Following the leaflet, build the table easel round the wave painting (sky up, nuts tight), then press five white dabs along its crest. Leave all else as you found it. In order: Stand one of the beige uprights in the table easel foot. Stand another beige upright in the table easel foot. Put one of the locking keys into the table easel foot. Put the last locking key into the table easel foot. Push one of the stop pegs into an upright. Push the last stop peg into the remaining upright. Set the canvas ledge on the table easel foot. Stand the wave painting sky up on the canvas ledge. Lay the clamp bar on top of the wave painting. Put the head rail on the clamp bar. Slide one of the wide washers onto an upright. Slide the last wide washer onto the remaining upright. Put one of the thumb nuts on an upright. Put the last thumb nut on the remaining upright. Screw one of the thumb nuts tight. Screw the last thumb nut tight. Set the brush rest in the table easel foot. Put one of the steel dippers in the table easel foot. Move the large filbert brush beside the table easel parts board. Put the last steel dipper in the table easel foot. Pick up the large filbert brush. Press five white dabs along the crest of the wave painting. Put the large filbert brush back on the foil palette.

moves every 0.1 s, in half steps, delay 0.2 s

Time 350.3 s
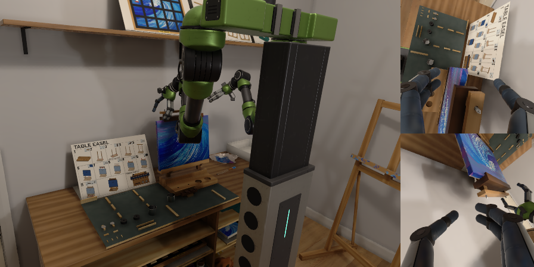C517 R522570668419558492488469406030t500475646i512523646m488523646e579586590 L446588602458590493434475571090t500554645i512447646m488448646e493586524

L441616412523500522500t500496500i500504500m500504500
L448618409522500521500t500491496i500511495m500512494
L451620409523502519500t500489490i500511491m500511491
L452618407521504518500t500487486i500513486m500513485
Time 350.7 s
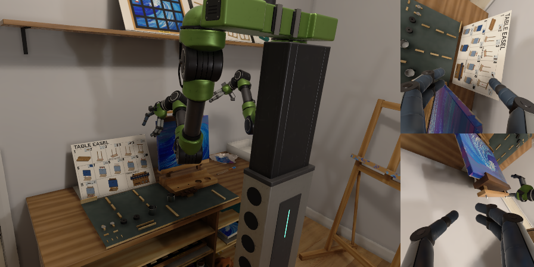C517 R521570668419558492488469406030t500475646i512523646m488523646e579586590 L437605590448585503437460567077t500548645i512454646m488454646e495598499

L452620407521506515500t500490492i500506496m500505496
L452618407519506514500t500493499i500505499m500505499
L450618406519508511500t500495496i500505495m500504496
L451614404517510510500t500491495i500510493m500510494
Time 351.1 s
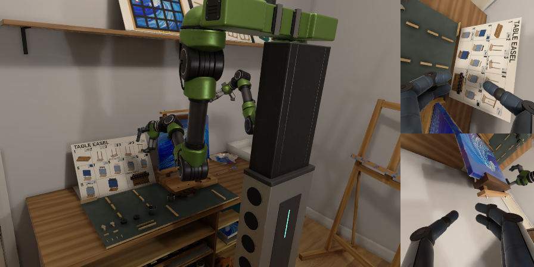C517 R522570668419558492488469406030t500475646i512523646m488523646e579586590 L428625575441579515443446562052t500534634i512465637m488465636e500601475

L451610401517512508500t500493495m500509495
L454602404512512504500t500493498i500508498m500508498
L459590410510512500500t500489500i500512500m500512500
L460578416507512498500t500494498i500503499m500503499
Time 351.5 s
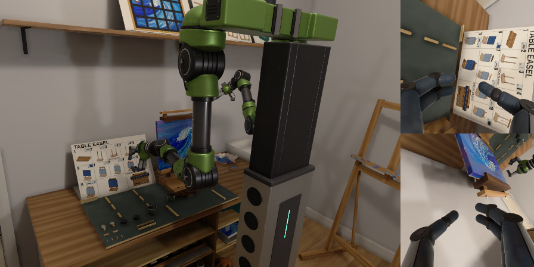C517 R521570668419558492488469406030t500475646i512523646m488523646e579586590 L419643560438574526450438560033t500525630i512475630m488475631e508601462

L461578409502514491500t500496500i500504500m500504500
L459582397498514483500t500498499m500502499
L463580393494514478500t500492496i500507498m500507497
L471570394489512474500t500497500i500505500m500504500
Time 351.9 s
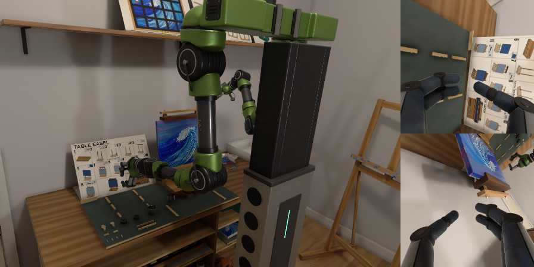C517 R521570668419558492488469406030t500475646i512523646m488523646e579586590 L413657545444576532452438562020t500519629i512481630m488481630e514600461

L477564396485510469500t500496498i500504499m500503499
L480560383480510463500t500502502i500501501m500500501
L480556366475508454500t500497499i500502499m500502499
L481548351468508446500t500501502i500500501m500500501
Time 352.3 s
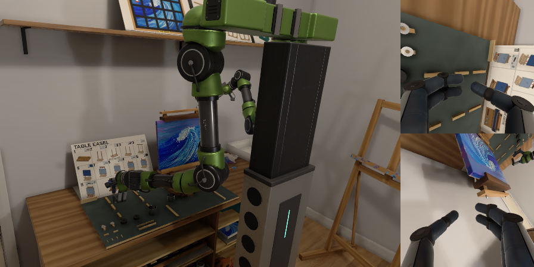C517 R521570668419558492488469406030t500475646i512523646m488523646e579586590 L408669528459586530447451570011t500514627i512486630m488486629e515600467

L486540348463506443500
L490526383471504456500t500502502i500499501
L496512432
hold
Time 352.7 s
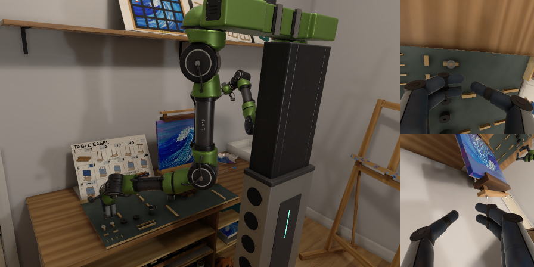C517 R521570668419558492488469406030t500475646i512523646m488523646e579586590 L406677502490599513440483578012t500515629i512486630m488486630e506601472

L501496496497500498500
L500496500
hold
hold
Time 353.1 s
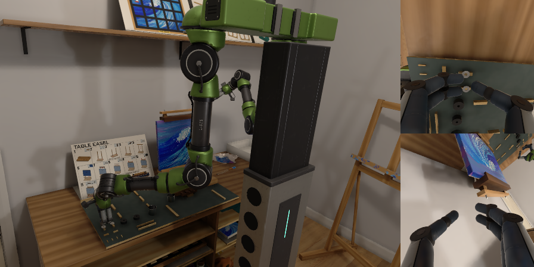C517 R521570668419558492488469406030t500475646i512523646m488523646e579586590 L406677501492599511440486579012t500515630i512486630m488486630e504601472

hold
hold
L502500501
hold
